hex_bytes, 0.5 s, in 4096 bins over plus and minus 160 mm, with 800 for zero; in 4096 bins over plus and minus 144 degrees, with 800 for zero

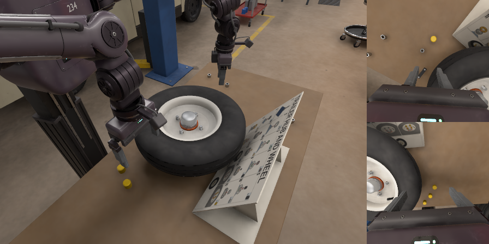R -126 415 330, -1 100 2, -55 1 -84, 110. L 137 472 718, -1 100 -1, -5 -1 -100, 46. Base. Camera 664, -3 71 71, 100 4 0

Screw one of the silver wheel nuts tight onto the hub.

80184E8048008008000008E36C1D548027FE66CA3E800800800
